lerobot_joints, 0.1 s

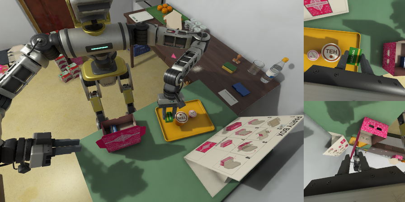R joints 65 48 -47 83 122 -79 89, 506 -159 1046, 3 87 -50, -86 -24 -46, 27. L joints 96 60 -94 117 79 -76 45, 458 229 948, 32 -7 -94, -22 -98 -1, 35. Torso joints 376. Base. Camera 735 -4 1570, -51 25 -82, 34 94 7
{"right_j1.pos": 65.4, "right_j2.pos": 48.4, "right_j3.pos": -47.2, "right_j4.pos": 82.7, "right_j5.pos": 121.9, "right_j6.pos": -79.4, "right_j7.pos": 89.5, "right_grip.pos": 24, "left_j1.pos": 95.8, "left_j2.pos": 60.4, "left_j3.pos": -93.8, "left_j4.pos": 116.7, "left_j5.pos": 79.3, "left_j6.pos": -76.3, "left_j7.pos": 45.3, "left_grip.pos": 32, "t1.pos": 376.5, "forward.pos": 0.0, "left.pos": 0.0, "turn_left.pos": 0.0}

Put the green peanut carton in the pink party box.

{"right_j1.pos": 65.3, "right_j2.pos": 48.4, "right_j3.pos": -47.2, "right_j4.pos": 82.7, "right_j5.pos": 122.0, "right_j6.pos": -79.4, "right_j7.pos": 89.4, "right_grip.pos": 24, "left_j1.pos": 95.5, "left_j2.pos": 51.2, "left_j3.pos": -93.0, "left_j4.pos": 118.9, "left_j5.pos": 76.7, "left_j6.pos": -81.1, "left_j7.pos": 65.0, "left_grip.pos": 31, "t1.pos": 376.5, "forward.pos": -0.2, "left.pos": 0.0, "turn_left.pos": 0.0}
